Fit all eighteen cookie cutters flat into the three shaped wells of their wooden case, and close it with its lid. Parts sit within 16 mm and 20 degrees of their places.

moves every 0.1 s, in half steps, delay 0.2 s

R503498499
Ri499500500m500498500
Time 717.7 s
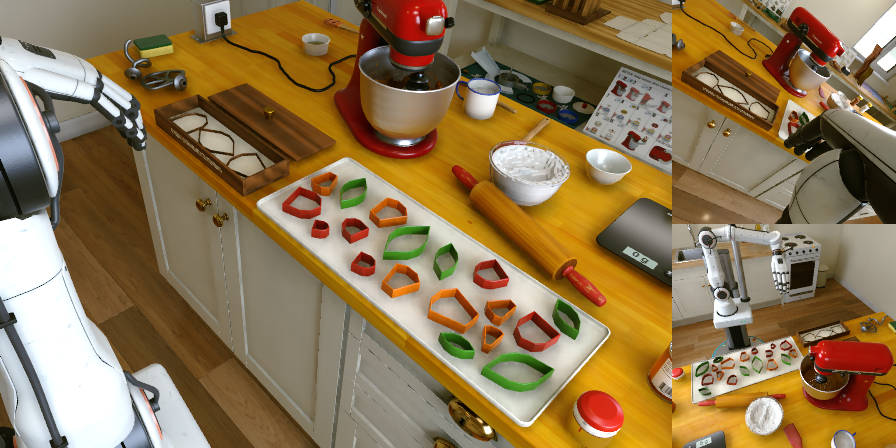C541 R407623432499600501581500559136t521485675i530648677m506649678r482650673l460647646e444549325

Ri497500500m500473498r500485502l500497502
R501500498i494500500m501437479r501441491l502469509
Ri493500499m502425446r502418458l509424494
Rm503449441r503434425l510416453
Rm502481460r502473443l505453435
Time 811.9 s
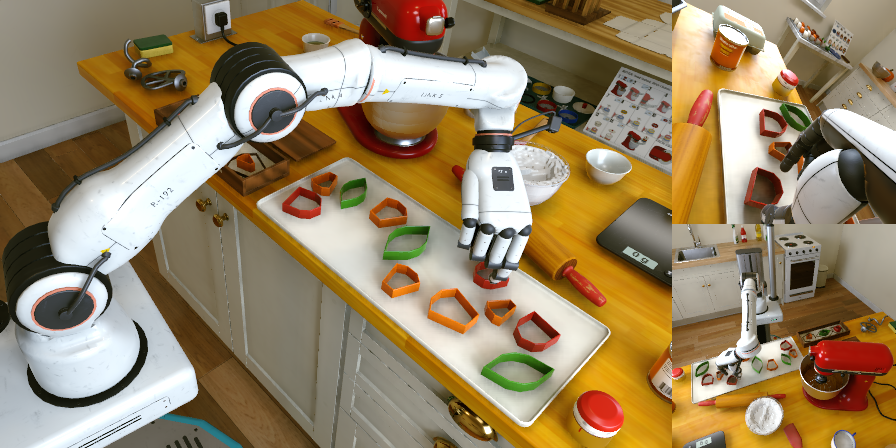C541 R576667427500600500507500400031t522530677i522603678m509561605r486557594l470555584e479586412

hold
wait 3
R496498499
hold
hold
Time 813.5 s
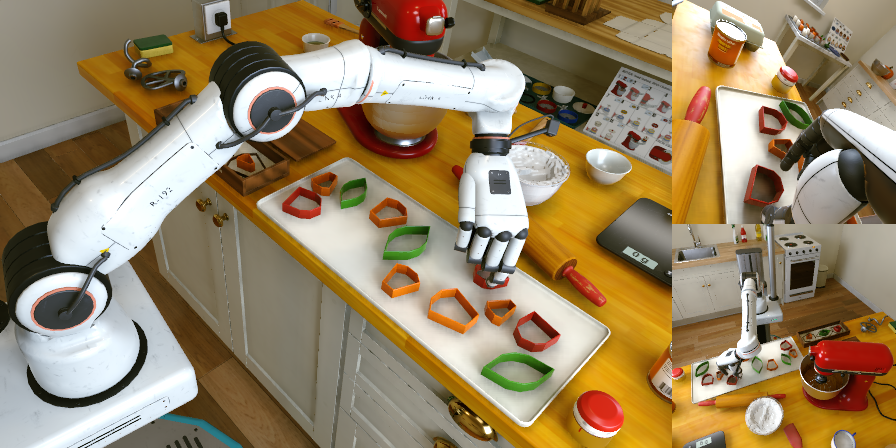C541 R575669427500600501505501400033t521529677i522605678m509562605r486557594l470555584e479586412

R498512499
R499506497
hold
hold
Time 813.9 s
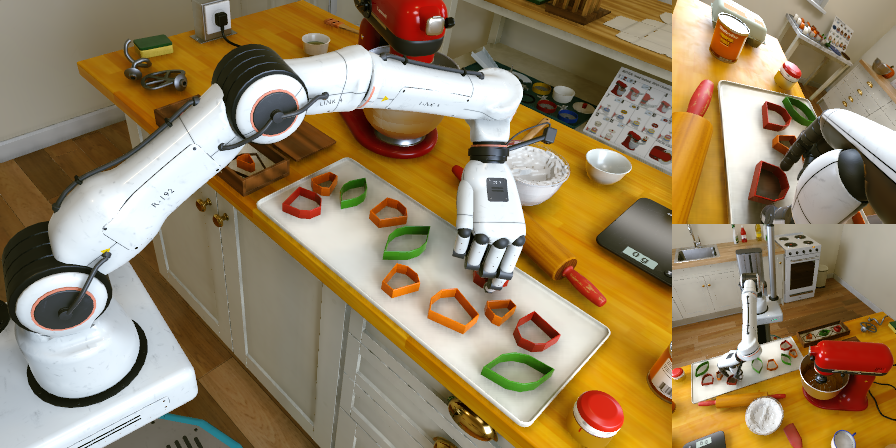C541 R575673427499600501505501400033t521529677i522605678m509562605r486557594l470555584e480587412

hold
R498498499
Rt500504500i500498500
Rt500506500i500496500
Rt500506500i500496500
Rt500505500i500496500
Rt500504500i500496500
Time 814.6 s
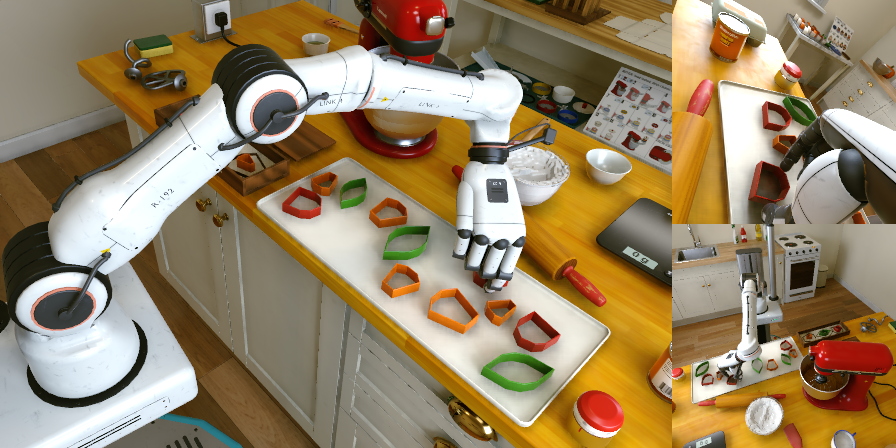C541 R575673427500600501505501400028t522532677i522603678m509561605r486557594l470555584e480587412

Rt500501499i500498499
Rt500505499i500495499m500500497r500501497l500501498
Rm500499495r500500496l501500496
Rt500506499i500495499r500500496l501501496
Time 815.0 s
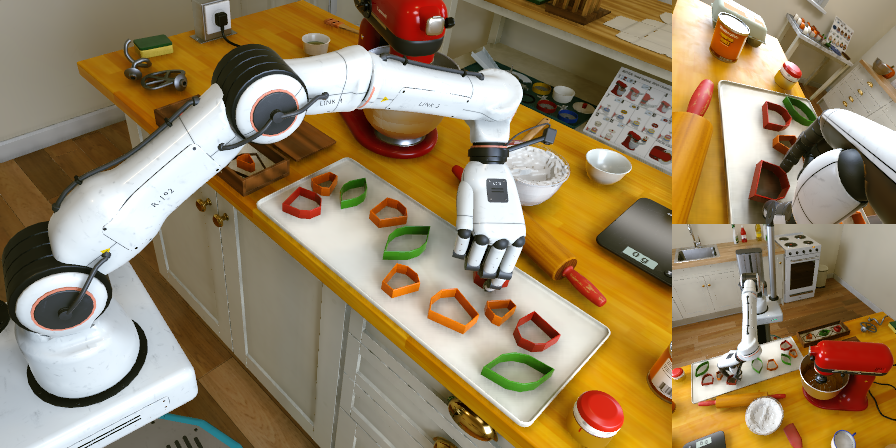C541 R575673427500600501505501400024t522535677i522601678m509562605r486557594l470555584e480587412

R498494499t500506499i500494499m500500495r500500496l501501496
R498486499m500500495r500500496l500501497
R498470499m500500496r500501496l500501497
R495456502500498500500m500500496r500501496l500501497
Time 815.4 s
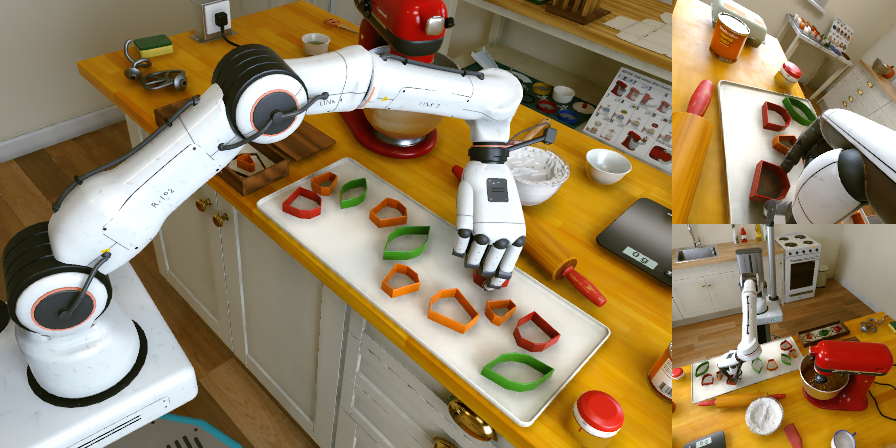C541 R575672427500600501505501400023t521536677i521600678m509561598r486557588l470557579e480587412

R486448509500492500500
R472448521500482500500m500501497r500501497l500501498
R451460537500468500500
R434472551498456499500m500502498r499502498
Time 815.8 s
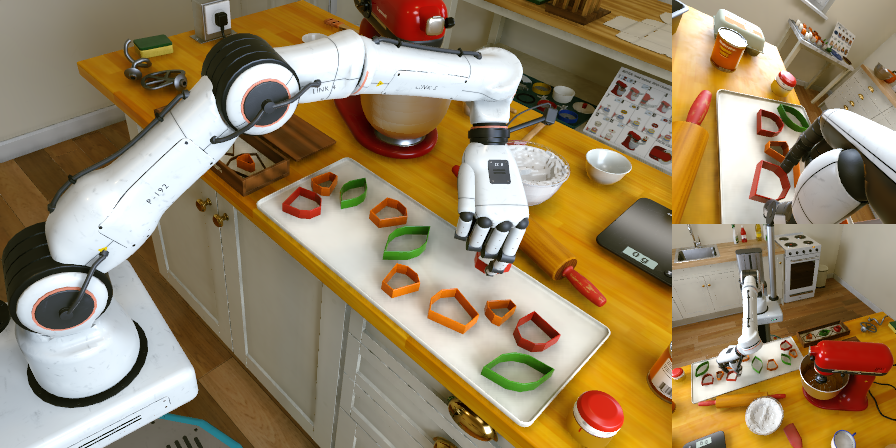C541 R573663428500600501510501401023t521536677i521600678m509561594r486558584l470558575e477583411

R423484560498448499500
R419492563500444500500
R417496564502444501500
R416496566502444501500
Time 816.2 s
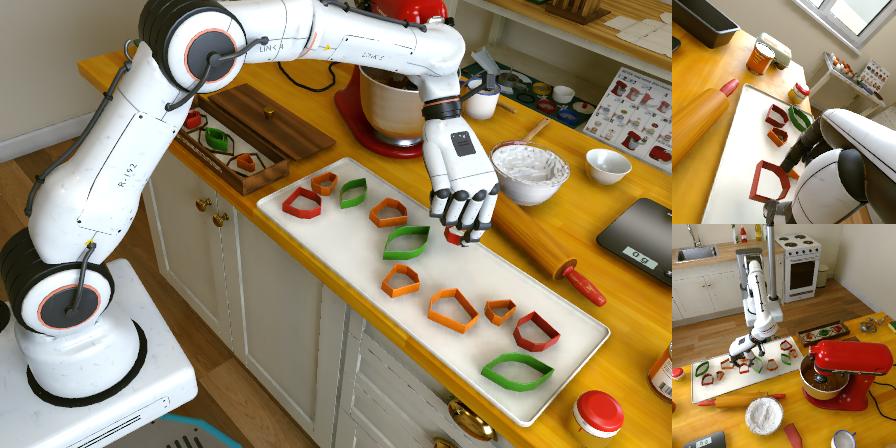C541 R559658439500600500544500410024t521536677i521600678m509563591r485560582l469559574e462569410

R418498564500444500500
R418498564499444502500
R417496564501444503500
R417496562504444501500
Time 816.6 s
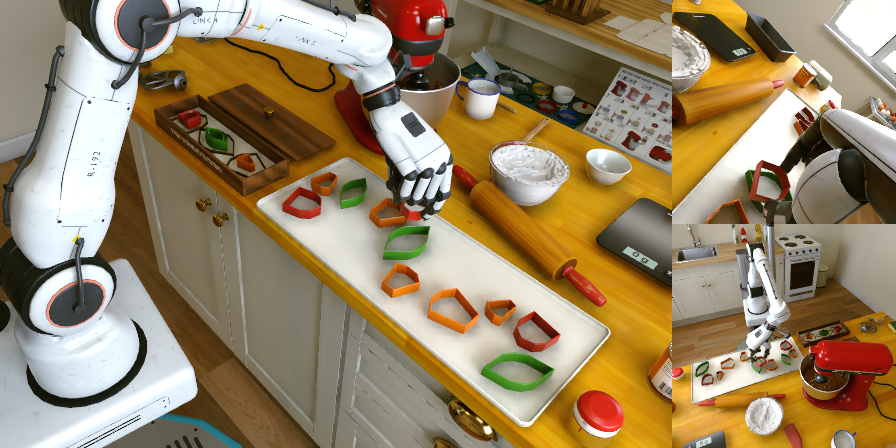C541 R540659454500600499578499437024t521536677i521600678m509563591r485560582l469559574e444558405

R417496562504444501500
R418496564504444501500
R418496564503444503500
R419498563501444503500
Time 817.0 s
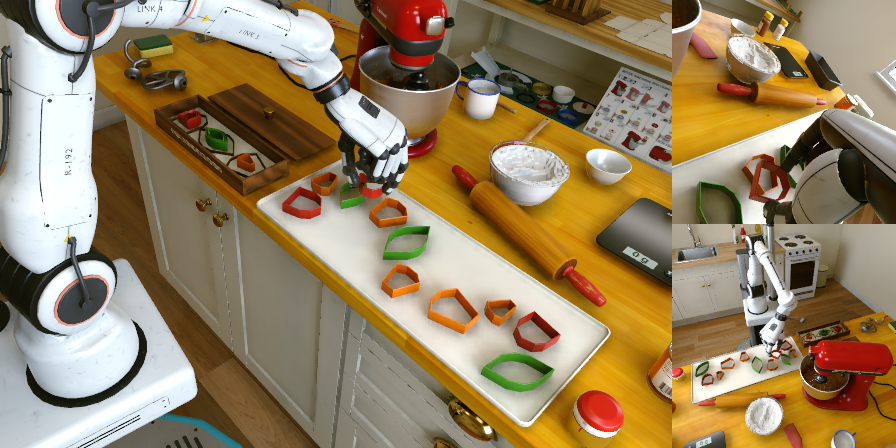C541 R522658468500600499597499476024t521536677i521600678m509563591r485560582l469559574e432553399

R419498563504444501500
R418498564504444501500
R420496565503444503500
R420496565503444503500
